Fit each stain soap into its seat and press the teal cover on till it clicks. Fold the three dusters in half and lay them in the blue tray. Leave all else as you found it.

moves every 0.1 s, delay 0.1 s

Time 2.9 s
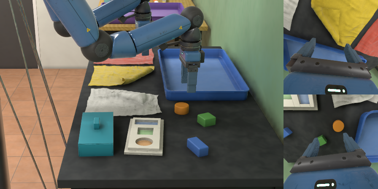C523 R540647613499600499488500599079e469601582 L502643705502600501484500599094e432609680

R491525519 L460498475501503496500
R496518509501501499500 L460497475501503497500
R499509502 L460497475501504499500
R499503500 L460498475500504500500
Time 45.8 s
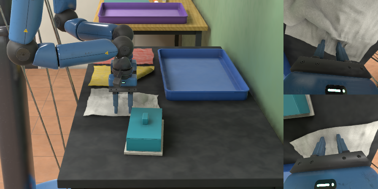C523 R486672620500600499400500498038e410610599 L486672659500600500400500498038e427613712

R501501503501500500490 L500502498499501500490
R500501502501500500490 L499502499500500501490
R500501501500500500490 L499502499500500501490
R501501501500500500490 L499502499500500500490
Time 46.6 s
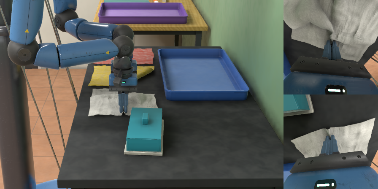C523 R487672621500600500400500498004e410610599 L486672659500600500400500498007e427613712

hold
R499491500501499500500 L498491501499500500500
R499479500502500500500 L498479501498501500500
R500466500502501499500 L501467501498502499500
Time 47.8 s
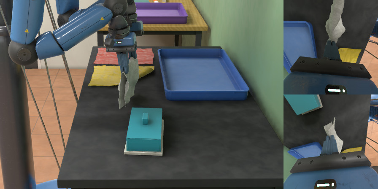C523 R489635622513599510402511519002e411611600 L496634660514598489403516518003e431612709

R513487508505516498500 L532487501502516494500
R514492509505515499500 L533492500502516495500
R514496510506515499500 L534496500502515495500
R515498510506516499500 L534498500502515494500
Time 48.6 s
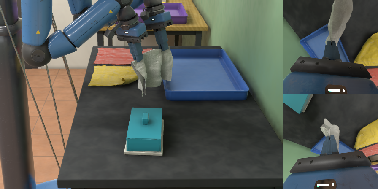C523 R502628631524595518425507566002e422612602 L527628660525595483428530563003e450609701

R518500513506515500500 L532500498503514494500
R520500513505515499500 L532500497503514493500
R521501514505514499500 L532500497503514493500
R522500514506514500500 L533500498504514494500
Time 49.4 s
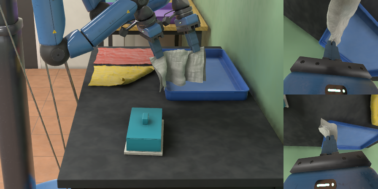C523 R521629644534592521461493592002e437612607 L556629658534592481468531590003e467602696

R530502516506514499500 L535502497505513493500
R530503516506514499500 L534503497506512493500
R530504516506513499500 L533504498506512494500
R528510515505512499500 L530510498505511494500
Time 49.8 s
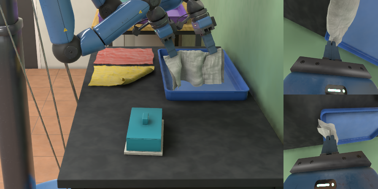C523 R533630650538590521479487597002e444611610 L570630657539590481487525596003e474597695

R524518514505510499500 L525518499504509495500
R513525514503506499500 L514525505503506497500
R503529515 L503528513
R498526519 L497527519
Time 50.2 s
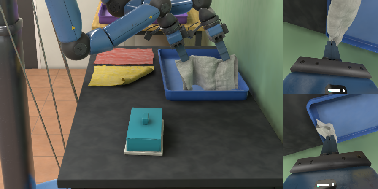C523 R543639657542588521493481598002e448610613 L581639658543589482502519598003e480594695

R497522522 L498523522
R498520523 L499521523
R499520522 L499521523
R499520522 L499520523
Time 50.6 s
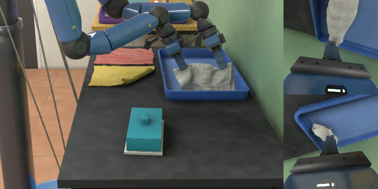C523 R542648666542588520493481598002e449610615 L580648666543588482502519598003e478596698

R499520523 L499520522
R498520523 L499520523
R498519523 L498520523
R499520522 L499520523
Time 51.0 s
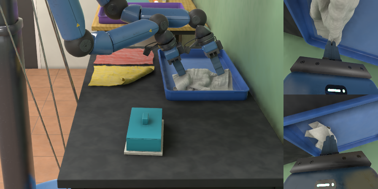C523 R542657676542588520493481598002e451609619 L580657676543588482502519598003e477597702

R499519522 L499519522
R499516518 L499516518
R499511513 L499512513
R499506507 L500506507
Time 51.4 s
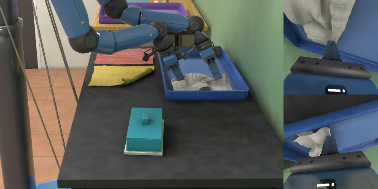C523 R542666685542588520493481598002e454607624 L580666686543588482502520598003e477598706

hold
R500499500
hold
R500499500500500500536 L500500500500500500535
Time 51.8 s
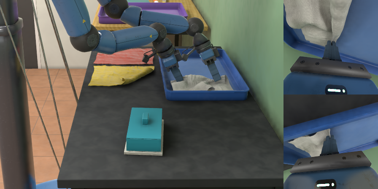C523 R541667687542588521493481598002e455607625 L580667688543588482502519598003e477597707

hold
R500500500
hold
hold
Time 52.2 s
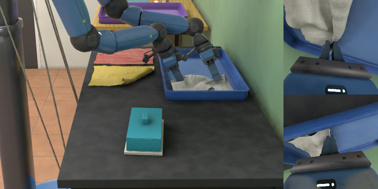C523 R542667687542588521493481598009e455607625 L580668688543588482502519598021e477597707

hold
hold
hold
R499499500 L499498500
R498495500 L498490501
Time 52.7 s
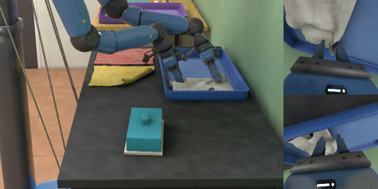C523 R542667687542588521493481598038e455607625 L580668688543588482502519598038e477597707

R496489499 L496480501
R492483497 L491470502500501501500
R487479494500500501500 L485465502500502502500
R480477487499502503500 L477472500501504504500
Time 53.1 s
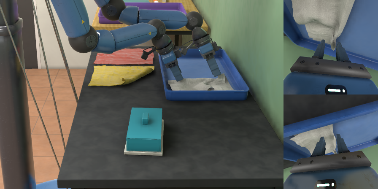C523 R540662686543588521493480598038e453607624 L578660688543589481503519598038e474600707

R476475480498505504500 L470485498503505506500
R476481470498507505500 L465494500503507507500
R480489464498508507500 L462499503503507506500
R490495466498507506500 L463501507503506505500
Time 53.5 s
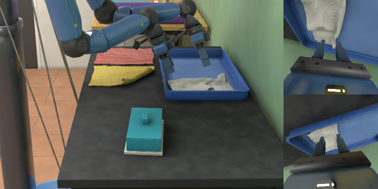C523 R530653678539591517500482598038e446610618 L565651688534592481509517598038e466604708

R500498471498505505500 L465501509502505505500
R504500473498505504500 L466501510502504504500
R506500475498505504500 L466502508502504503500
R510501480498504504500 L461501502502504503500
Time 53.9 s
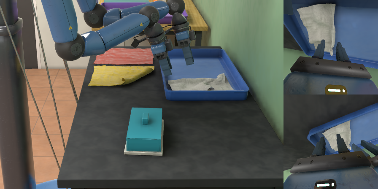C523 R529651664533594511510485598038e444611614 L550651692527595482515514598038e455608710

R515500487499504504500 L456500496502503504500
R517500489499504504500 L453500494502503504500
R517499490499504504500 L454501493502504503500
R511500494499504504500 L460501489503504503500
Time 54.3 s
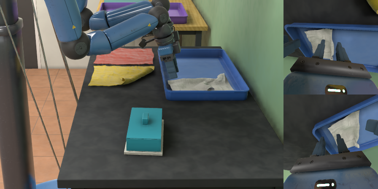C523 R535652657527596507518488598038e451609616 L528652691521597484520511597038e437612711

R504500499499504504500 L467501485503504504500
R501500501499505504500 L471500484502504504500
R499500500499505504500 L470500482502504503500
R492500498499506505500 L465500478503506504500
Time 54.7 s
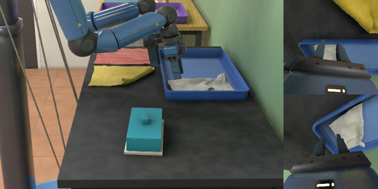C523 R537652656521598504525490596038e455608618 L514652685515598487526509596038e428613712

R484500496499507507500 L462500475504507506500
R481500493499507508500 L461500476505508506500
R481500489499507508500 L461500479505508505500
R485500484499508508500 L459500484505508505500
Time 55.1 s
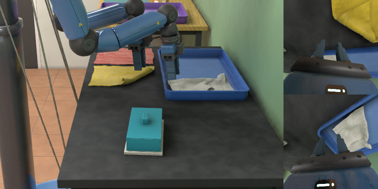C523 R532652654512599501534494594038e455608617 L499652676508599492534505594038e424613713

R491500482500507508500 L458500490505508505500
R495500485500505506500 L466500494504506504500
R497499490500504504500 L478500496502503503500
R499499495 L489500498
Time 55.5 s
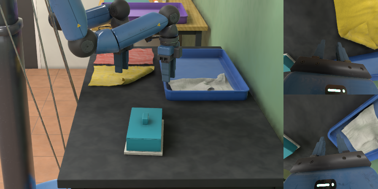C523 R527652647502600500544499590038e454608615 L482652671502600499544500590038e419612718

L497500499500501501500
hold
L500500500500500500500
B500501501
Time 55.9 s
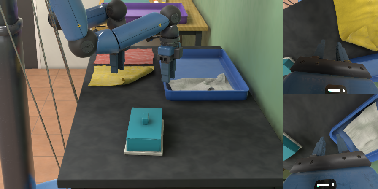C523 R527652646500600500546500589038e455608615 L479652670500600500546500589038e419612719

B500505508
B500513522
B499521537
B498529550
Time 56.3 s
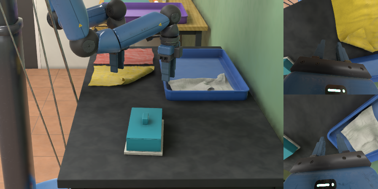C523 R527652654500600501542499591038e457608623 L479652676500600501541499591038e415612724

B497535560
L499500503 B496539567
B496540569
B496539568
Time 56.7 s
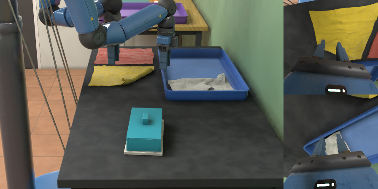C523 R525652688500600500526500596038e460608642 L473652701500600500526500597038e404612736

B497535563
B498530554
B498523542
B499515529
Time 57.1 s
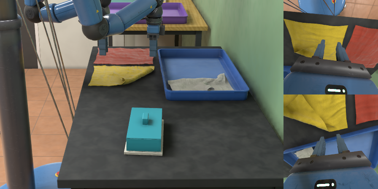C523 R514652725500600500507500600038e460608668 L461652729500600500507500600038e386612750

B500507513
R501500497
hold
hold
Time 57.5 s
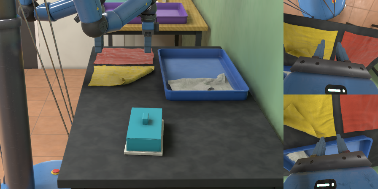C523 R510652735500600500502500600038e459608675 L457652736500600500502500600038e381612753

hold
hold
hold
hold
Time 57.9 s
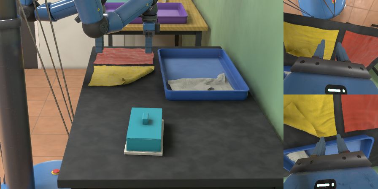C523 R510652734500600500502500600038e459608675 L457652735500600500502500600038e381612753

hold
R500510499 L500510499
R500522499 L500522499
R499532499 L499531500
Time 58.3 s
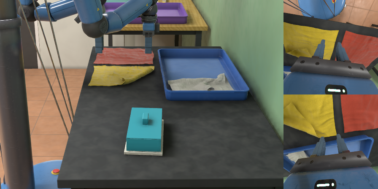C523 R510654735500600500502500600038e459608675 L457654735500600500502500600038e381612753

R499536499 L499535500
R499531499 L499531500
R500523499 L499523499
R500516499 L500515499
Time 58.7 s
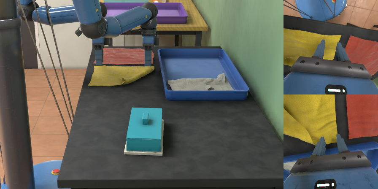C523 R510668734500600500502500600038e458609674 L457668735500600500502500600038e379612753

R500510499 L500510500
R500504500
hold
hold
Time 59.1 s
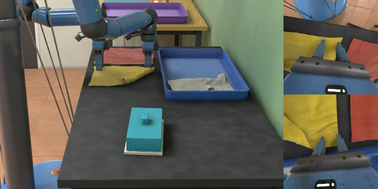C523 R510672734500600500502500600038e458609674 L457672735500600500502500600038e379612753

R499502501500500500490 L501503501500501501490
R498502501499500500490 L501503501500501501490
R497502501499500500490 L502503501500500500490
R497502501500500501490 L503503501500500500490
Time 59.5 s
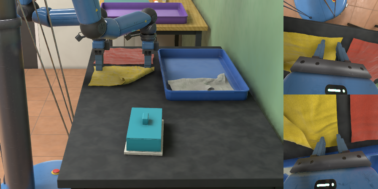C523 R510672734500600500502500600033e457609674 L457672735499600500503500600032e379612753

R498502500500500501490 L502503501500500500490
R499502499500500501490 L502503501500500500490
R499502499499500501491 L502503501500500500490
R500502499499500500493 L502503500500501500490
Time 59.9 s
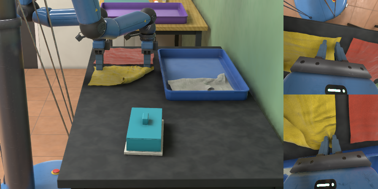C523 R509672735500600500502500600014e457609674 L457672735499600500502500600022e380612753

R500502499500500500495 L501503500500501499490
L501503500500500499494
L500503500500500500495
hold
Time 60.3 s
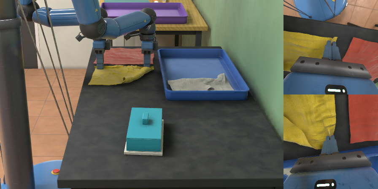C523 R509672735500600501502499600003e457609674 L457672735500600500502500600005e380612753

hold
R500491495499500500500 L501492498
R499480492 L501481495499500499500
R500469492500500498500 L501470492499499498500
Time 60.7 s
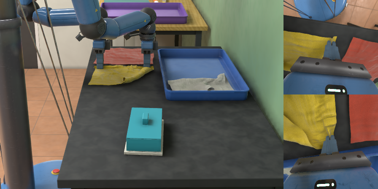C523 R509670733500600500502500600003e456610672 L458670735500600500503500600003e380612753

R500463491501499497500 L500463490499500497500
R502457490501499496500 L502457490499500496500
R505453491501500495500 L504454490498500495500
R509452493502500494500 L509452492498500493500
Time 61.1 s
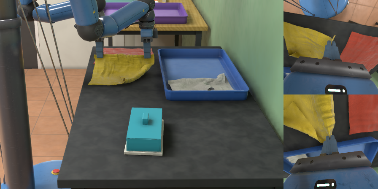C523 R509655730505600501502499600003e455610670 L458655731505600498502501600003e380612754

R514452495503500492500 L515451494498499492500
R520453497503500490500 L520453496497499489500
R524454500502500488500 L524454498497500486500
R527454502502499487500 L527454500497500486500
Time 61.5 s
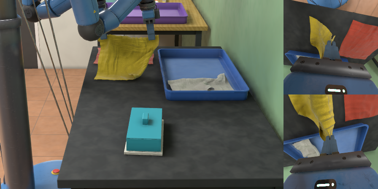C523 R515634727517598506501494600003e456610671 L464634728518598495502505600003e385612752

R529455503503499486500 L530455501497499486500
R534459503504499487500 L535459502496499487500
R540464503504499488500 L540464502496499489500
R547474503504499491500 L546474502496499492500
